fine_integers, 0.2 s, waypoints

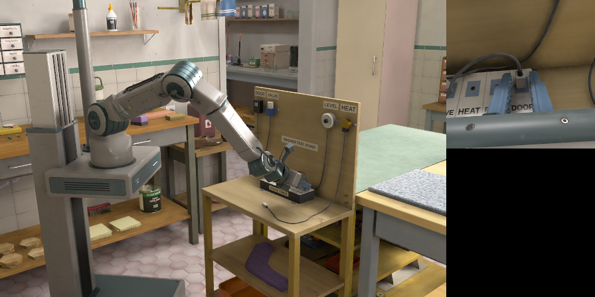R 728 31 56, 59 62 -51, 72 -69 0, 21. Base. Camera 710 -1479 615, -16 95 -27, 99 16 -2
72813,3128,5557,-22436,-9601,-12702,2085,0,0,0

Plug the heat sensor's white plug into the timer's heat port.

72653,2995,5637,-22407,-9594,-12751,2585,2,0,2
